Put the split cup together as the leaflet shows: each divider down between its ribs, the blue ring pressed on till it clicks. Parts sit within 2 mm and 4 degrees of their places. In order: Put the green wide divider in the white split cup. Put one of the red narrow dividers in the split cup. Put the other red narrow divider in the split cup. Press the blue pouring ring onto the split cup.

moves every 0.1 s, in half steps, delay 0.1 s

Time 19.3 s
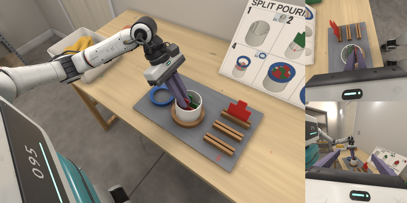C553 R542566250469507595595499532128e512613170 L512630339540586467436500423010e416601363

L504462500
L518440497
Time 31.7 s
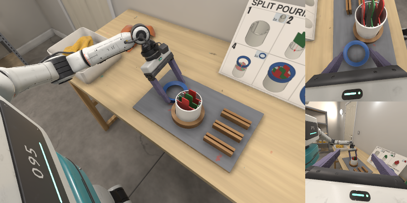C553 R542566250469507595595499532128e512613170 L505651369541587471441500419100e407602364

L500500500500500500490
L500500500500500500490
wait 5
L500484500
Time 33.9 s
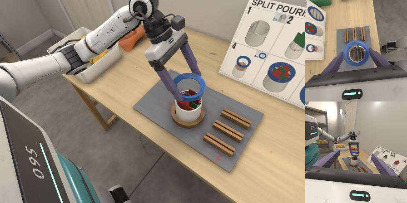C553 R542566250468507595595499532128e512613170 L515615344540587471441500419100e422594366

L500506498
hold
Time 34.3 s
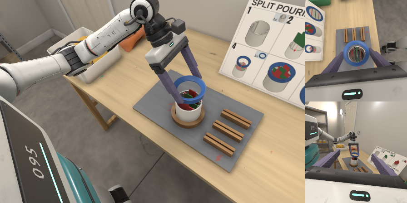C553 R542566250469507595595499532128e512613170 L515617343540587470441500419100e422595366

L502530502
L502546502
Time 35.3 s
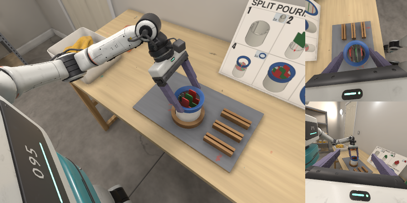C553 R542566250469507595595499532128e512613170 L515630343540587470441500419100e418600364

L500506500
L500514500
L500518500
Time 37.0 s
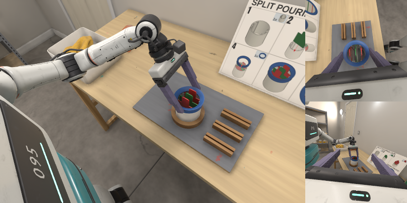C553 R542566250469507595595499532128e512614170 L515630344540587470441500419100e418600364

L500498500
hold
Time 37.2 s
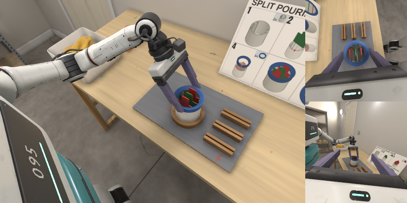C553 R542566250468507595595499532128e512613170 L515630344540587470441500419100e419600363

hold
L500504500
L500512500500500500524
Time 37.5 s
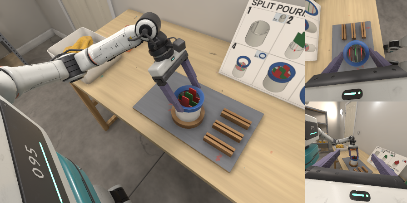C553 R542566250469507595595499532128e512613170 L515629344540587470441500419100e419600363

L500512500
hold
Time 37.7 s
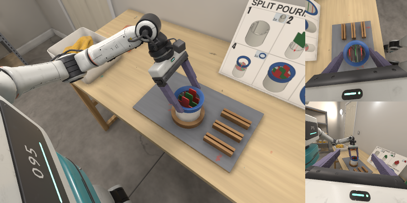C553 R542566250469507595595499532128e512613170 L515631344540587470441500419100e418601363

hold
hold
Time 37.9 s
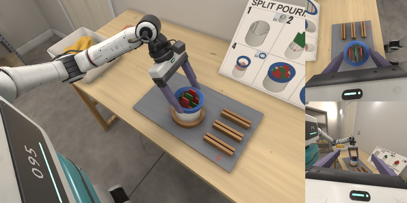C553 R542566250468507595595499532128e512613170 L515631344540587470441500419100e418601363

hold
L500498500
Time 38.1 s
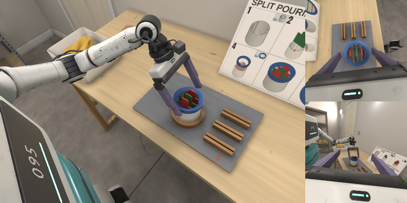C553 R542566250469507595595499532128e512613170 L515631344540587470441500419124e418601363

L498486500
L494468504
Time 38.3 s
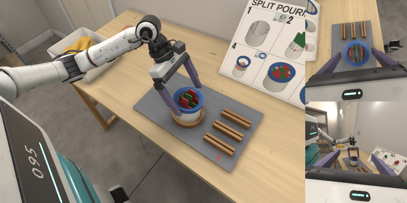C553 R542566250469507595595499532128e512613170 L515631344540587470441500419124e418601363

L485442513
L473420518
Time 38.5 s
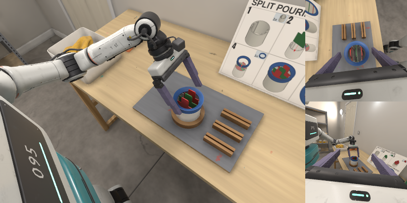C553 R542566250468507595595499532128e512613170 L515628344540587470441500419124e418599364

L458414531
L443422542
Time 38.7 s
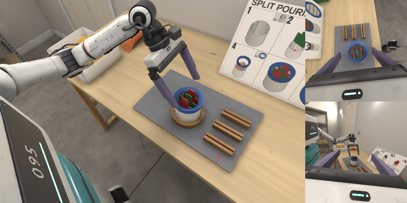C553 R542566250468507595595499532128e512613170 L512619346540587471441500419124e418596366

L433434549
L431444549e442458528
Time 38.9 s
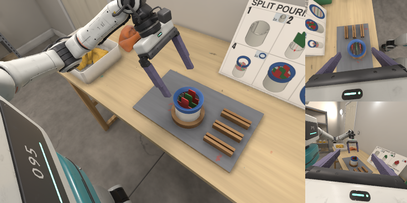C553 R542566249468507595595499532128e512613170 L506610351541587471441500419124e415592369

L445456540e449460524
L462470529e469476512
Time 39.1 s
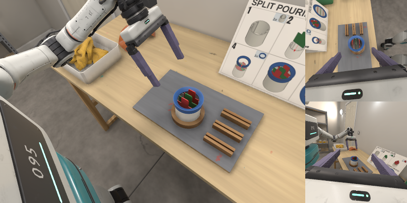C553 R542566250468507595595499532128e512613170 L498604356541587471441500419124e408587372

L481486513
L494496504
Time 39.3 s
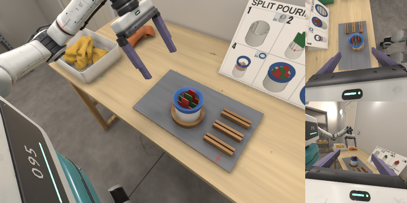C553 R542566250468507595595499532128e512613170 L494600359541587471441500419124e404584374

hold
hold
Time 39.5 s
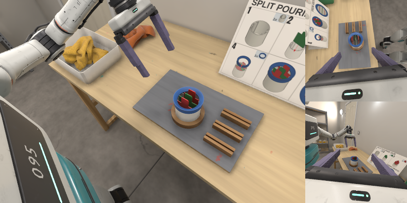C553 R542566250469507595595499532128e512613170 L493600360540587470441500419124e404584374

hold
hold
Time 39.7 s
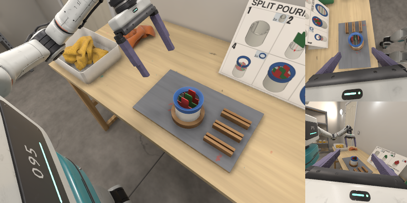C553 R542566250469507595595499532128e512613170 L493600360540587470441500419124e404584374

hold
hold
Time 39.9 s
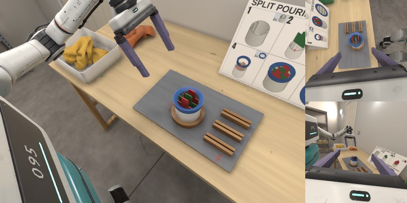C553 R542566250469507595595499532128e512613170 L493600360540587470441500419124e404584374

hold
hold
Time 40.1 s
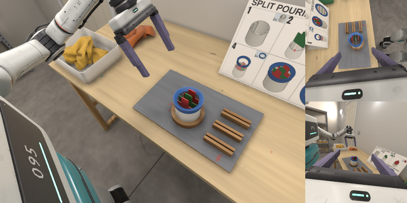C553 R542566250469507595595499532128e512613170 L493600360540587470441500419124e404584374

done
